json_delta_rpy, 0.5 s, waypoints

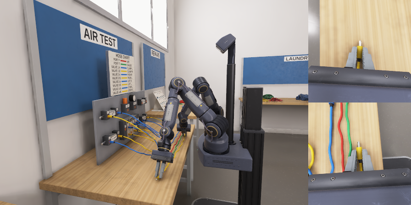R 305 -221 17, 1 -57 -82, -100 -2 0, 12. L 344 468 18, 7 57 -82, 99 -14 -1, 12. Base. Camera 98 1299 511, 30 -95 -14, -96 -29 -3

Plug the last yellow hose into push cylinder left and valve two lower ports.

{"right": {"position": {"x": 25.0, "y": -0.5, "z": 175.6}, "rotation": {"roll": 0.2, "pitch": -0.3, "yaw": 10.9}, "grip": 0.00}, "left": {"position": {"x": 20.8, "y": -54.0, "z": 150.0}, "rotation": {"roll": -0.1, "pitch": -0.2, "yaw": -9.8}, "grip": 0.00}, "base": {"forward": 0.2, "left": 0.0, "turn_left": 0.0}}
